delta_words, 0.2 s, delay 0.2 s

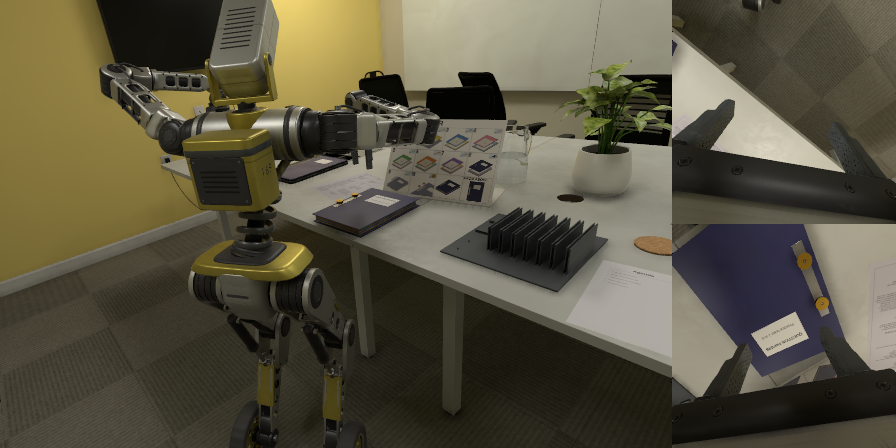R 52 370 1332, 1 100 0, -47 1 88, 80. L -410 273 1382, 0 100 0, -95 0 32, 110. Base. Camera 548, -4 40 91, 99 10 0

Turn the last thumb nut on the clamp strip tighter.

done
